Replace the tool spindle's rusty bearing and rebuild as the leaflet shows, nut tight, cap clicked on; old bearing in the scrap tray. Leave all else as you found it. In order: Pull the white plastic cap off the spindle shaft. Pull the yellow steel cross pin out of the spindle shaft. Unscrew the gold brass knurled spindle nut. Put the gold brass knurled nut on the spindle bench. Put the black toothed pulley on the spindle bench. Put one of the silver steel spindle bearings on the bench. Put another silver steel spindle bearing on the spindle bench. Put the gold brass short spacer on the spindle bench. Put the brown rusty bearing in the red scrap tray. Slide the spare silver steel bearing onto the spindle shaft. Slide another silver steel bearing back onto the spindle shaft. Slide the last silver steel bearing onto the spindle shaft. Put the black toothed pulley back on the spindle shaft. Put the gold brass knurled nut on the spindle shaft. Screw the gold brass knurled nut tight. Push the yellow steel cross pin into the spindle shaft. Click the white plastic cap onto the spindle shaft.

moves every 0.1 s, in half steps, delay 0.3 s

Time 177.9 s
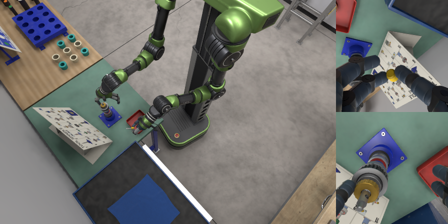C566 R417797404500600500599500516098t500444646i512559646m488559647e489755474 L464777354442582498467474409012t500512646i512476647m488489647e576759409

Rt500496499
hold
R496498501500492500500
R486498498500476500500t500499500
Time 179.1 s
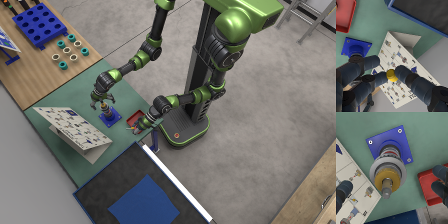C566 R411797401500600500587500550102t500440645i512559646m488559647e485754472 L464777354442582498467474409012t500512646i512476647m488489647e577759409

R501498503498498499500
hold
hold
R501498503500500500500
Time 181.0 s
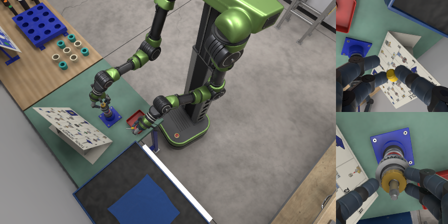C566 R409797401500600500582500557031t500475645i512523646m488523647e483753472 L464777354442582498467474409012t500512646i512476647m488489647e577759409

Rt500505498i500496499m500495498
Rt500509496i500491497m500490497
Rt500512495i500489497m500488496
R502498501500506500500
R502498501500542500500
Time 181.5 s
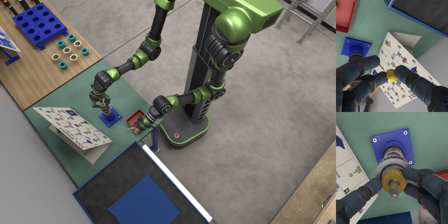C566 R409797401500600500582500557025t500480645i512521647m488521647e483753472 L464777354442582498467474409012t500512646i512476647m488489647e576759409

R501498503500580500500
R501498503500612500500
R501498503500626500500
R502498501499632502500
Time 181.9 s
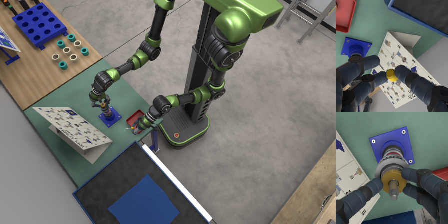C566 R409797401500600500585500552023t500480645i512520646m488520646e483753472 L464777354442582498467474409012t500512646i512476647m488489647e577759409

R502498501499626502500
R502498501501592503500
R502498501501554503500
hold
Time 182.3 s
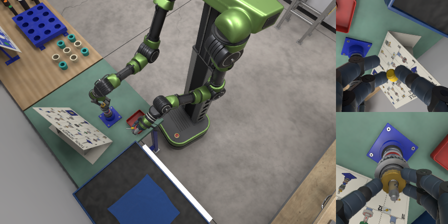C566 R409797401501600500598499481023t500480645i512519646m488520646e481750465 L464777354442582498467474409012t500512646i512476647m488489647e577759409

hold
hold
hold
R502498501500512500500t500521491i500485494m500483494
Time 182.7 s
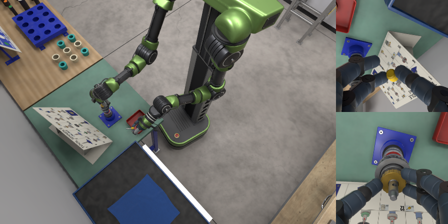C566 R409797401499600500588501452023t500480645i512519646m488520646e479747460 L464777354442582498467474409012t500512646i512476647m488489647e577759409

R502498501500522500500t500531483i500476489m500474489
R502498501498532499500t500533482i500474488m500472488
R502498501498536499500
R502496501500538500500
R502496501500538500500
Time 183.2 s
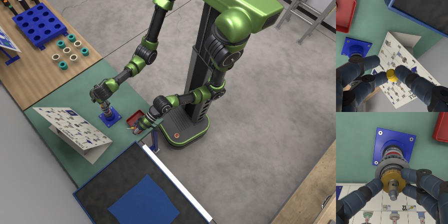C566 R409797401499600500585501447021t500481644i512519646m488519646e478747459 L464777354442582498467474409012t500512646i512476647m488489647e577759409

R502496501500538500500
R502496501500538500500
R502496501500538500500
R502496501500538500500
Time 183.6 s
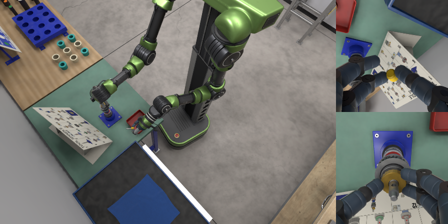C566 R409797401499600500572500431021t500481644i512519646m488519646e476745457 L464777354442582498467474409012t500512646i512476647m488489647e577759409

R502496501501538498500
R502496501501536498500
R502496501500526500500
hold
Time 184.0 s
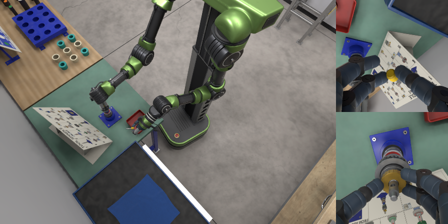C566 R409797401499600500559500419021t500481644i512519646m488519646e474742454 L464777354442582498467474409012t500512646i512476647m488489647e577759409

hold
hold
hold
Rt500525488i500480492m500479491
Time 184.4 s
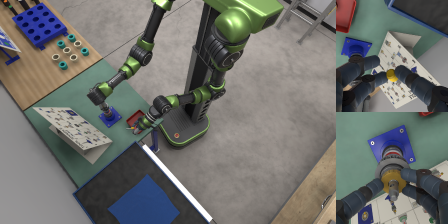C566 R409797401500600500543500410021t500481644i512519646m488519646e472740452 L464777354442582498467474409012t500512646i512476647m488489647e577759409

Rt500509497i500493498m500492498
Rt500499500i500501500m500501500
Rt500498500i500502500m500502500
Rt500497500i500503500m500503500
Ri500503500m500503500
hold
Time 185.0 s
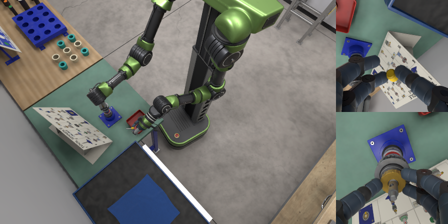C566 R409797401499600500543500410024t500479645i512520646m488520647e472740452 L464777354442582498467474409012t500512646i512476647m488489647e577759409

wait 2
R501500503t500499500i500501500m500502500
R501502503t500498501i500502500
R502502501500494500500
R502500501500480500500t500498501
R502500501500450500500
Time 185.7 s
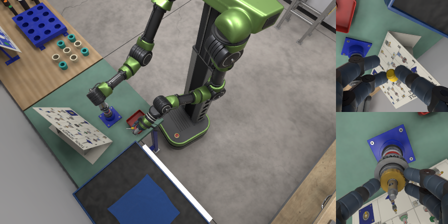C566 R409797401499600500542500409030t500476645i512523646m488524647e472740452 L464777354442582498467474409012t500512646i512476647m488489647e577759409

R501498503500418500500t500499500
R501498503500396500500
R501498503500386500500
R499498502499382502500
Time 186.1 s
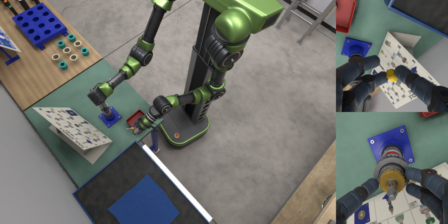C566 R409797401500600500552500414034t500474646i512525646m488525647e473741453 L464777354442582498467474409012t500512646i512476647m488489647e577759409

R499498502499382502500
R499498502499382504500
R499498502499382504500
R499498502499382502500
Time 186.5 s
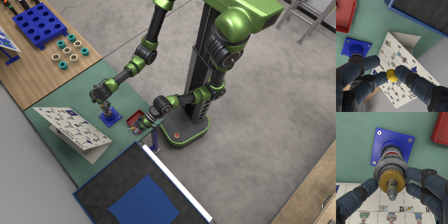C566 R409797401501600500591499459035t500474645i512525646m488525647e479748461 L464777354442582498467474409012t500512646i512476647m488489647e577759409

R499498502499388502500
R499496502499418504500
hold
hold
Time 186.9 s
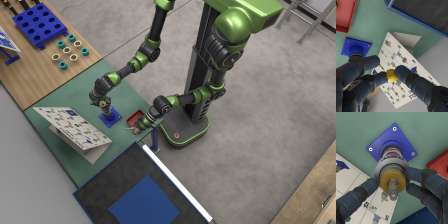C566 R409798401501600501597499524035t500474645i512525646m488525647e483752469 L464777354442582498467474409012t500512646i512476647m488489647e577759409

hold
hold
hold
Rt500505500i500496500m500495500
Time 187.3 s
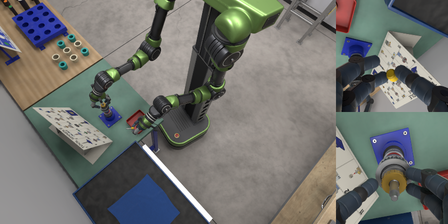C566 R409797401499600500582500557035t500474645i512525646m488525647e483753472 L464777354442582498467474409012t500512646i512476647m488489647e577759409

hold
Rt500505500m500495500
Rt500505500i500496500m500498500
Rt500505500i500496500m500500499
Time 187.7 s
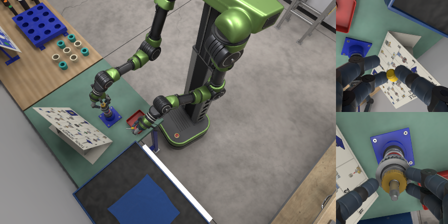C566 R409797400499600500582501557031t500475645i512524646m488524647e483753472 L464777354442582498467474409012t500512646i512476647m488489647e577759409

Rt500501500i500501500m500499500
Rt500513495i500490497m500488496
Rt500525487i500480492m500477492
Rt500534480i500472488m500470487
R502498501t500532481
R502498501500506500500t500532482i500473488
